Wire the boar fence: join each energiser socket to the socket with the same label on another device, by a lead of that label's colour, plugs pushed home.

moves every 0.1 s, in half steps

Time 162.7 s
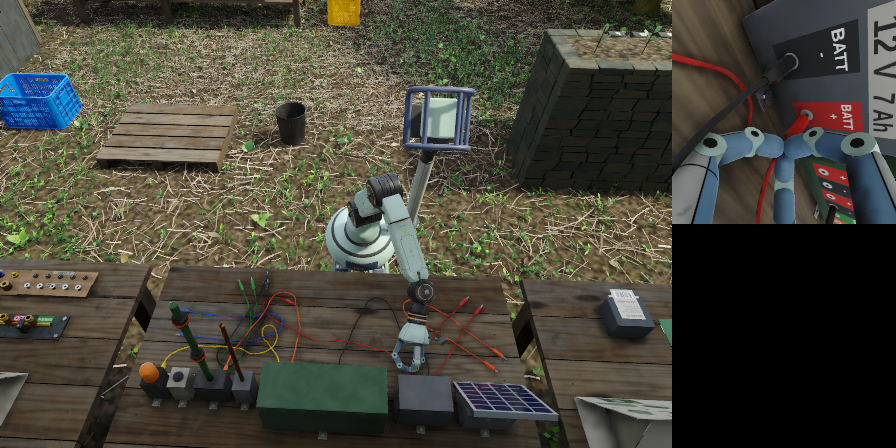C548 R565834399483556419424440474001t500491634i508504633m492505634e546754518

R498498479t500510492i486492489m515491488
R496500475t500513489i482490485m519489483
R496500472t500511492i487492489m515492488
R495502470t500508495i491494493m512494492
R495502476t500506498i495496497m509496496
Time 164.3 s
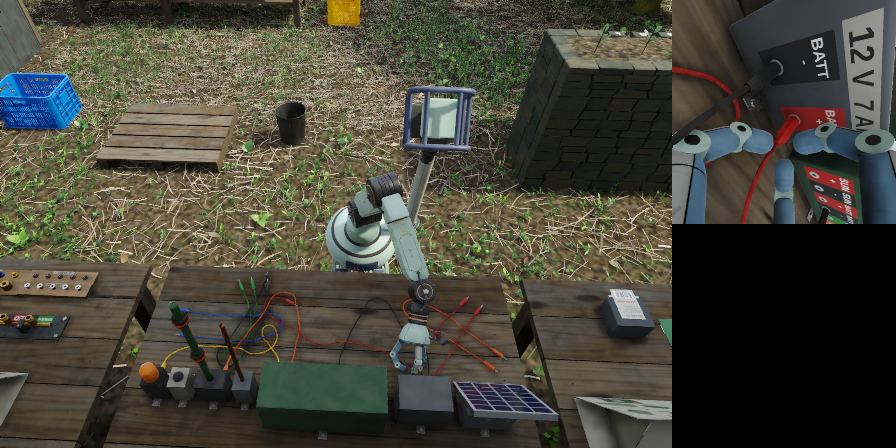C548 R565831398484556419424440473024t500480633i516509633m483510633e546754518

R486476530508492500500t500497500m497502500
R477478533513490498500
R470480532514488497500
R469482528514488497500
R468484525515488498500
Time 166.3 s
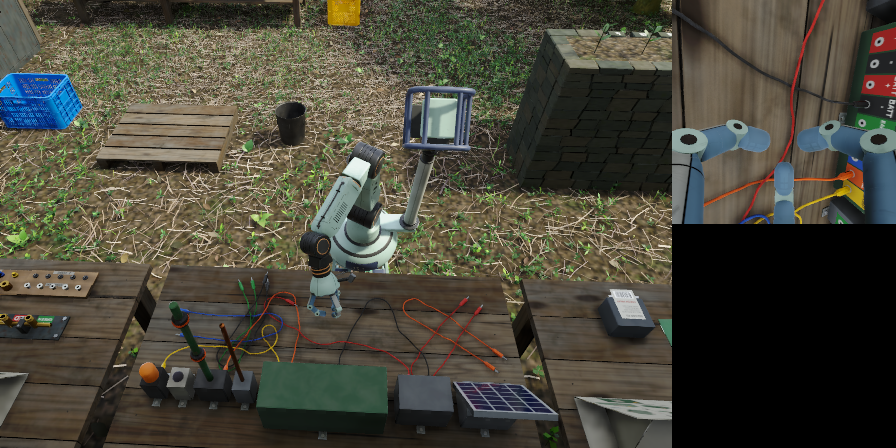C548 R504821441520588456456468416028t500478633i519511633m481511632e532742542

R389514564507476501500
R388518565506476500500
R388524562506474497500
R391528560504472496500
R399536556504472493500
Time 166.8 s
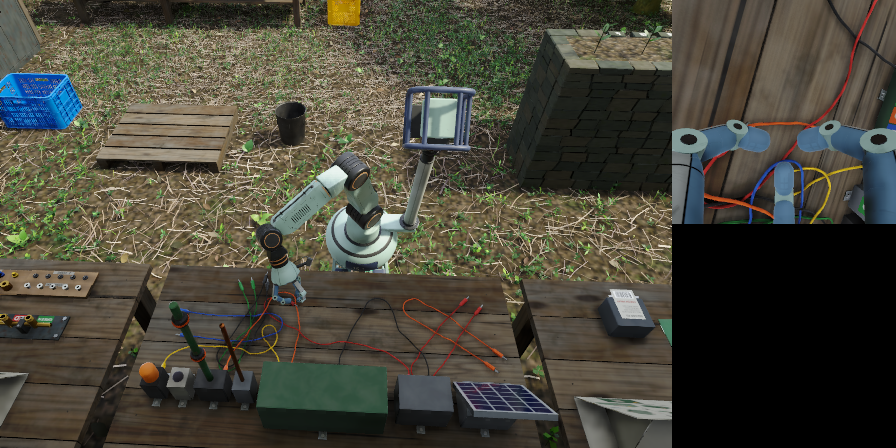C548 R471826458533588466478472406028t500478633i519511633m481511632e518747533

R413540550502472491500
R434542537501474493500
R456542524501478493500
R478536512501486496500
R493528502
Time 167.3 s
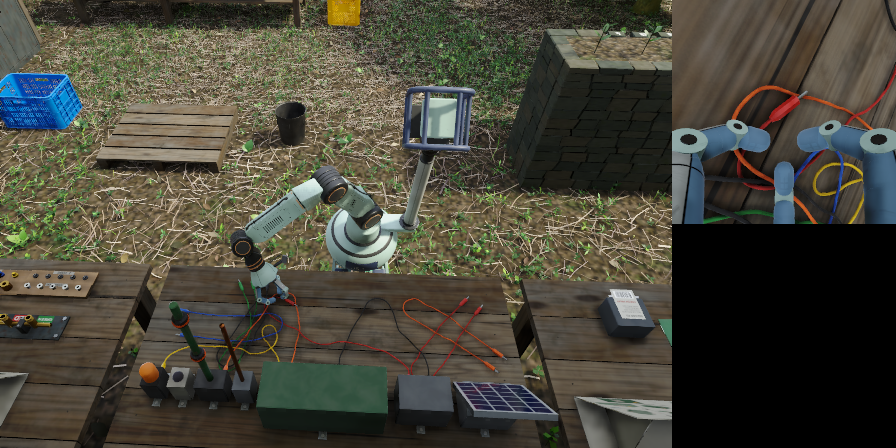C548 R458836466545585474495474404028t500478633i519511633m481511632e500756527

R501516499
R501506499500500500500
hold
hold
R514500502t500502500i498499499m501499500
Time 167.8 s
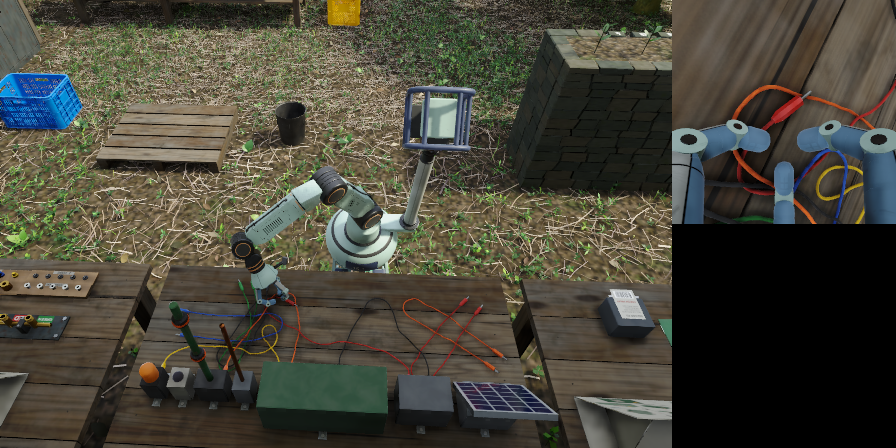C548 R459838466545585474495474404028t500478633i519511633m481511632e500757526

R528500502500502500500t500504498i495497497m504498498
R537504501501504501500t500501500i498499499m501499500
R535510500t500503499i496498498m504498498
R525514499t500500501i500500501m500500501
R513516498t500502499i497498499m503498499
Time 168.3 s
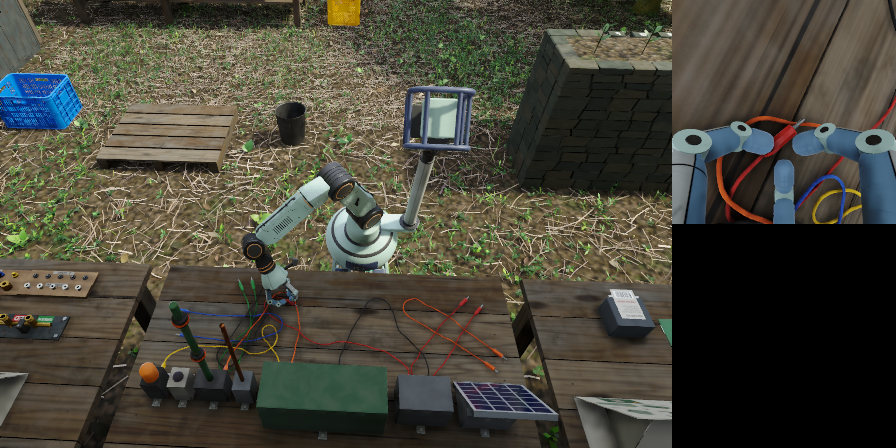C548 R467840466544586474493474404021t500481632i515509631m484510632e506753528

R503518500t500501501i501500502m501500502
R500518500t500501499i498499499m502499499
R500516500t500503501i497499501m503498501
R500512500t500504501i496498501m504498501
R499512499m503498501
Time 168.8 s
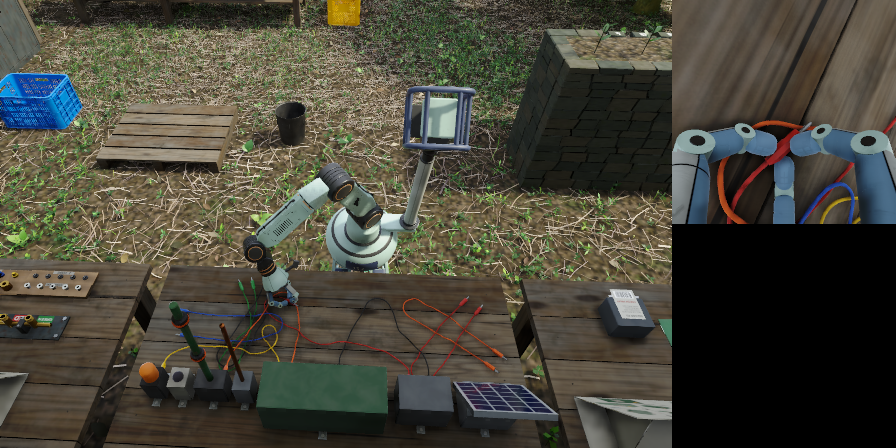C548 R467843466544586474493475403014t500485632i513507632m487508633e505754527

R500514497t500504501i501500500m499500500
R500514497t500505500
Rt500501499i498498499m503498498
Rt500502498i495497498m506496497
R500510494
R500502497
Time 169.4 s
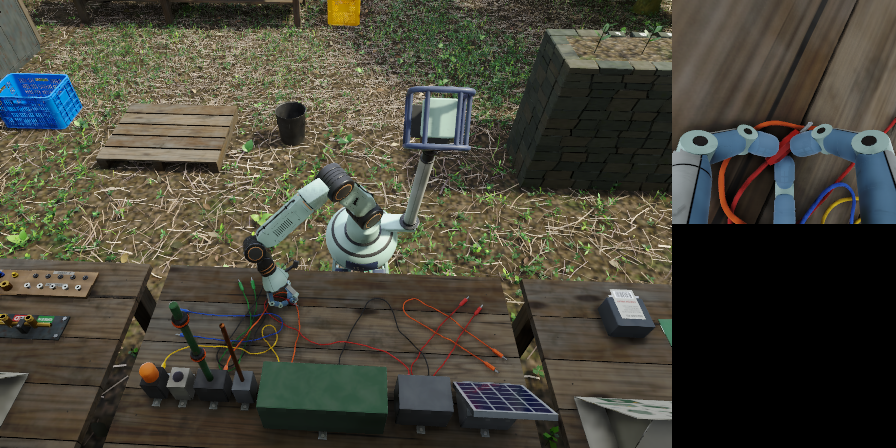C548 R467843466544586475493475403012t500486632i512507631m488507632e505754527

R500492497
R500484497
R501476499t500504498i497498499m506496496
R500468500
R500464500
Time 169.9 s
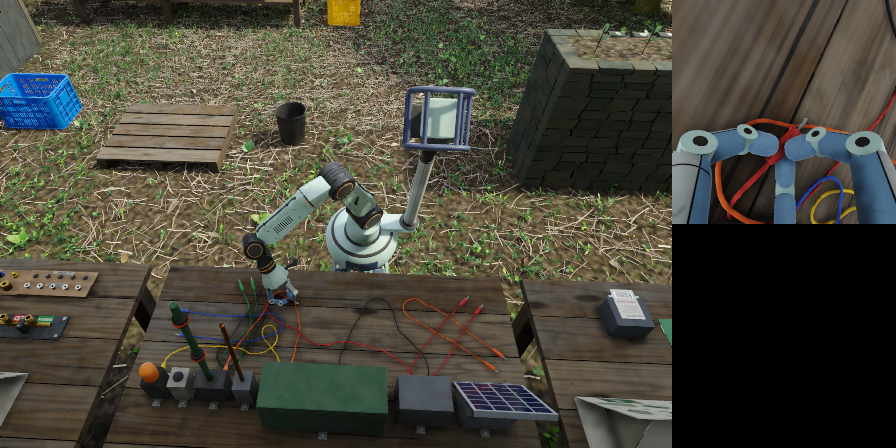C548 R467838466544586474493475404009t500486632i508505629m489508632e506753528

R500466500
R500470500
R500482500
hold
hold
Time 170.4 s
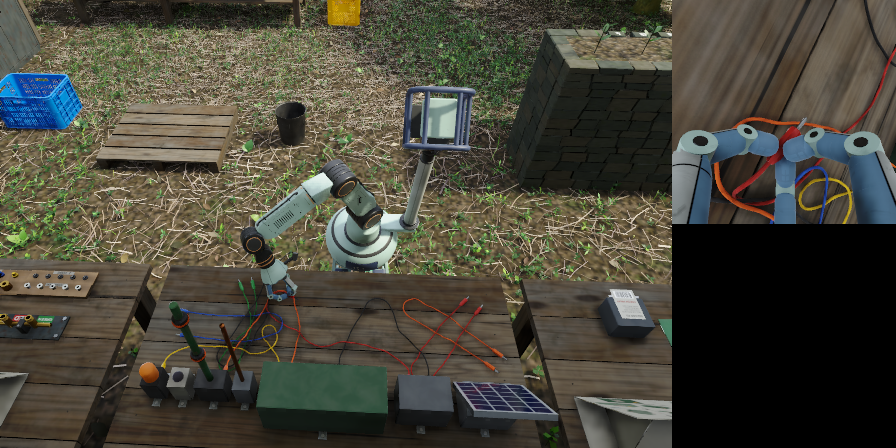C548 R467832466544586474493474404008t500486632i507504629m489508633e508752529

hold
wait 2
R510482490501506499500t500505497m506494495
R522462476501514496500i498499500m507494495
R537458460503526494500
R550464446502538491500
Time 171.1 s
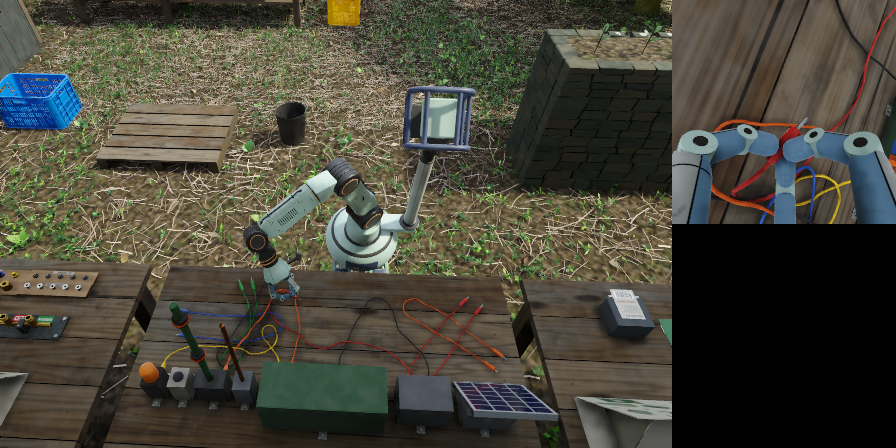C548 R471826461543585471482476405008t500486633i507504629m489508633e511750530

R568474429501546490500m507494494
R579482418502550489500t500506496
R583492410501550487500i497499499m508493493
R584500406500548489500t500507495i496498498m509493492
R583506408498546490500t500508495
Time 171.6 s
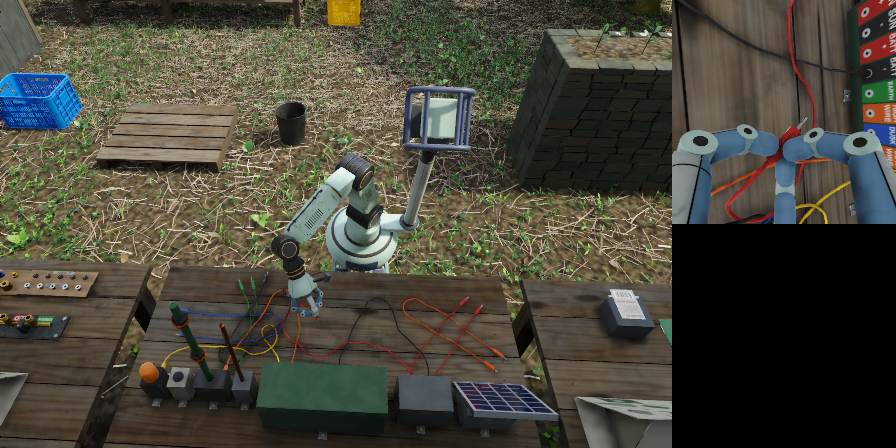C548 R492822439534583455441482421007t500486633i507504629m489507633e523747533

R584512406497546489500m510492491
R580518405495546487500
R575524404494548489500i499499501
R564528410495546490500
R551530422494542492500
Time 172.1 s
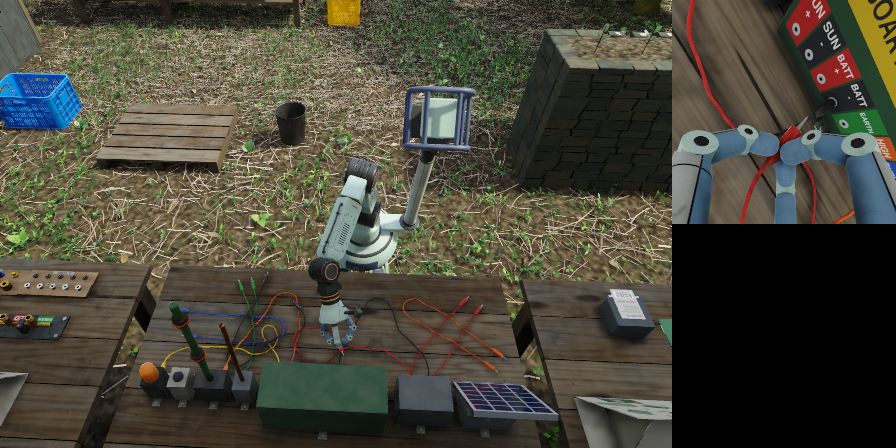C548 R513827414520579442412488454006t500486633i505503627m490508633e528748528

R536530435494532495500
R523528448496522496500
R511524461497514497500
R505518474t500505496i503502504m507492493
R501510487t500506496i499499501m508494494
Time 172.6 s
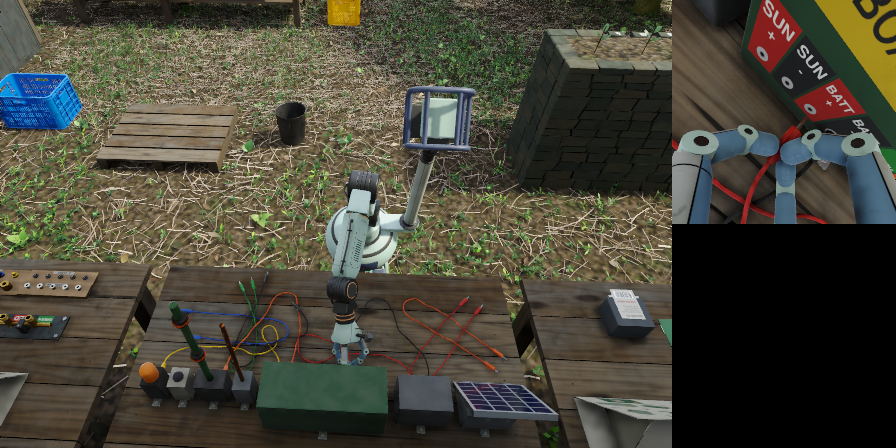C548 R519833401511577437404491472006t500486633i505503627m490508633e529753520

hold
hold
hold
hold
hold
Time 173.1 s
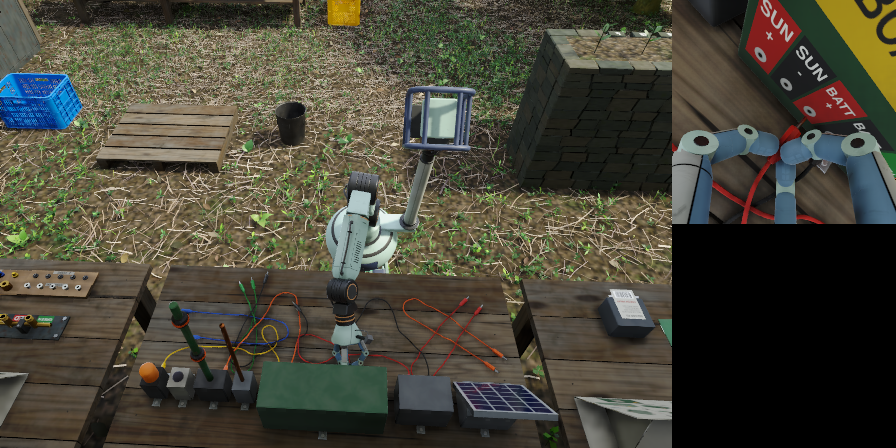C548 R519834400511577437404490472006t500486633i505503627m490508633e528753519

R500500497504502498500
R500502494507504498500
R500504494507504498500
R501502496506502500500
R500500497
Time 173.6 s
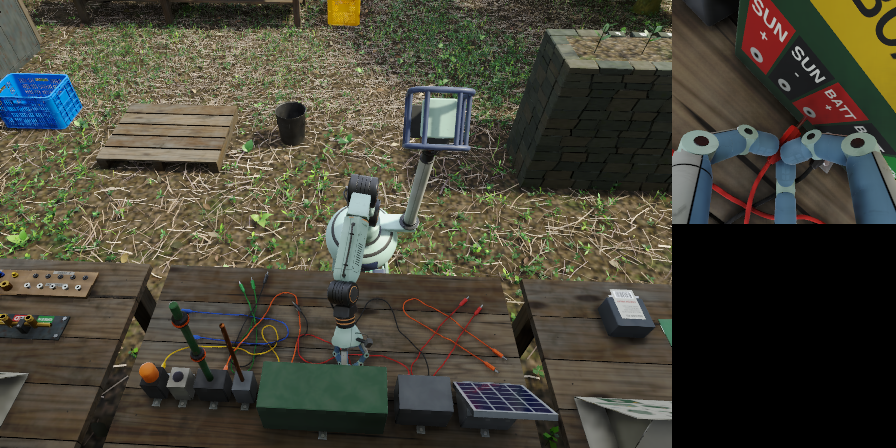C548 R519835400510580440404492474006t500486633i505503627m490508633e528754517

hold
hold
R500500497
R501500493
R502500491503500500500
R500502492
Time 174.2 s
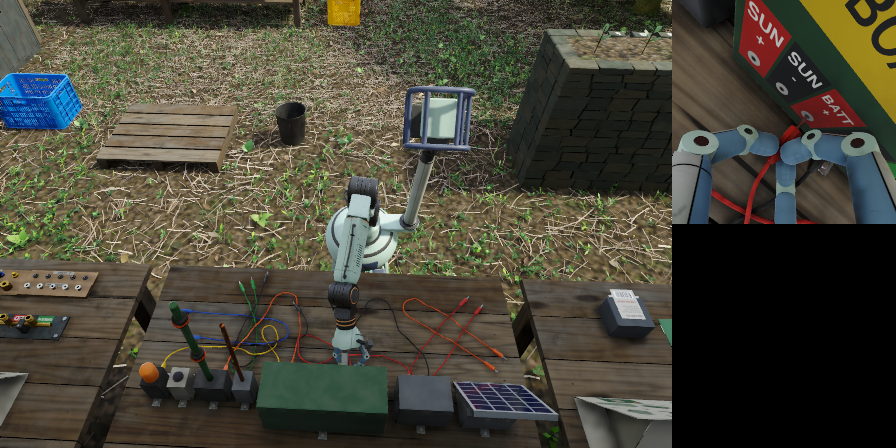C548 R520834398510580441404493474006t500486633i505503627m490508633e528755516

R498502490500500500500
R498500490
R501500490
R500500489t500507496i498499500m509493493
R500500489t500508496
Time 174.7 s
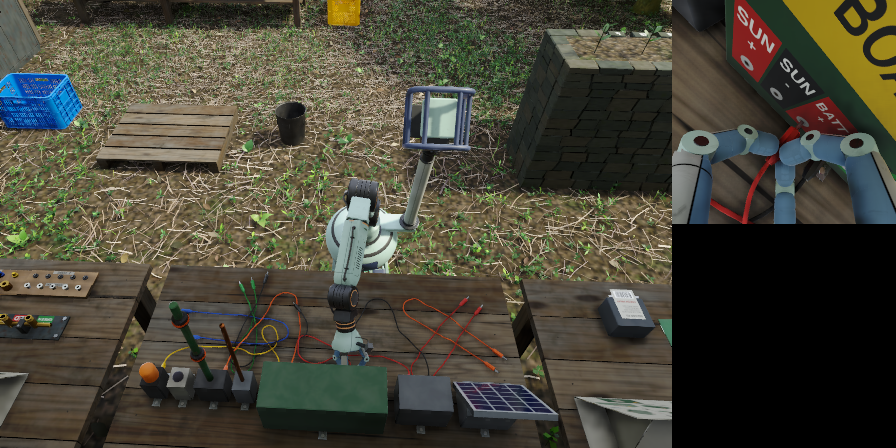C548 R519834396510580441404493474005t500486633i504502627m489507633e528757514

Rt500509495i497498500m511492492
Rt500509494i497498499m512492491
Rt500510494
hold
hold
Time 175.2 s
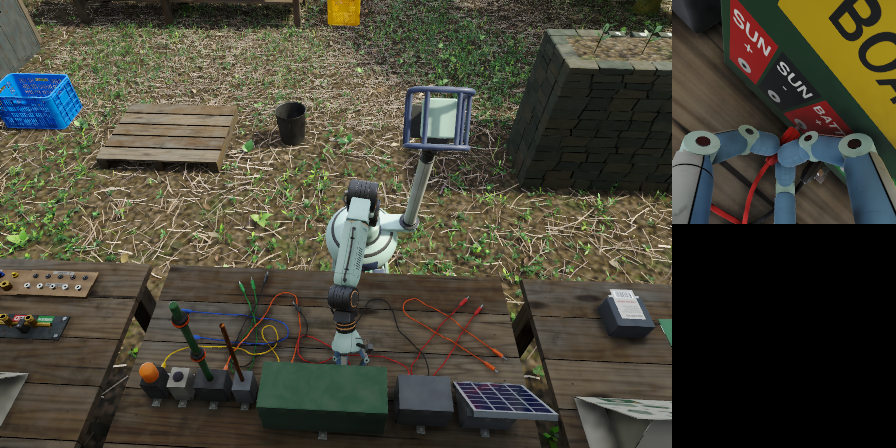C548 R519834396509580441404493475004t500487634i503502626m489508634e528757514

Rt500508494i499499500m511492491
Rt500503496i504502503m505496495
Rt500498498i510506506m498499498
Rt500496499i512507507m496501499
R500502497t500496500i512507506m495501499
Ri511506504
